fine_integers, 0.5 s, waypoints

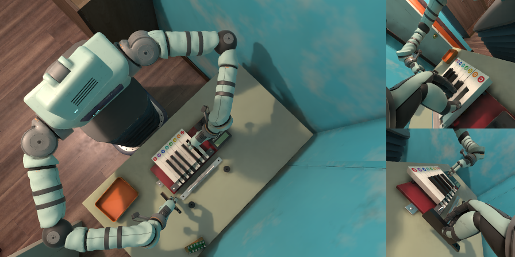R 559 -104 78, -1 6 -100, 0 100 6, 6, tips 12 30 104, 20 48 105, 5 49 105. L 454 145 79, 0 -14 -99, 0 99 -14, 17, tips 13 -25 105, 20 -54 105, 6 -54 106. Base. Camera 499 69 1208, -8 10 -99, 71 71 1
55942,-10448,7847,-50,-31352,-870,557,1243,3032,10420,1959,4846,10518,480,4853,10502,45443,14497,7946,-83,-31297,2161,1675,1251,-2470,10465,1970,-5387,10530,588,-5424,10566,0,0,0

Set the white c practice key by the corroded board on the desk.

56240,-11316,3283,-63,-31358,-801,0,1451,4583,9859,1819,4040,10225,452,4161,10200,45443,14517,7882,-88,-31296,2166,1657,1268,-2464,10463,1968,-5393,10528,586,-5430,10564,16,-2,3
